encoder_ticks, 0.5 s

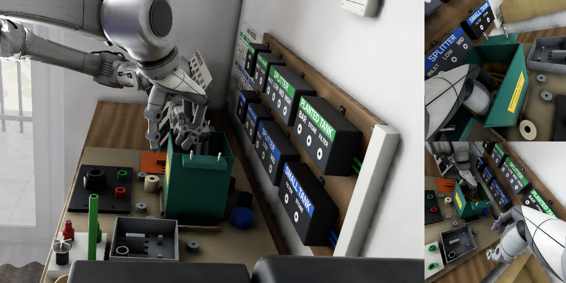R joints 130 86 -117 123 107 -47 21, 574 -270 314, -7 -5 -100, 81 57 -9, 46, tips 14 20 134, 26 82 135, 7 82 135, -11 43 71. L joints 61 39 -52 109 62 -77 37, 642 34 119, -15 -1 -99, -77 64 10, 31, tips 15 -28 134, 26 -75 135, 7 -76 136, -12 -47 60. Torso joints 655. Base. Camera 516 -941 623, 18 90 -40, 98 -13 14
3526,3021,716,3450,3261,1511,2286,46,14,20,134,26,82,135,7,82,135,-11,43,71,2747,2495,1459,3288,2753,1177,2465,31,15,-28,134,26,-75,135,7,-76,136,-12,-47,60,655,0,0,2048

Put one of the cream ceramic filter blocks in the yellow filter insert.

3526,3021,716,3450,3261,1511,2286,53,13,16,134,26,85,135,7,86,135,-11,44,71,2747,2495,1459,3288,2753,1177,2465,37,14,-25,134,26,-79,135,7,-80,136,-11,-46,60,655,0,0,2048
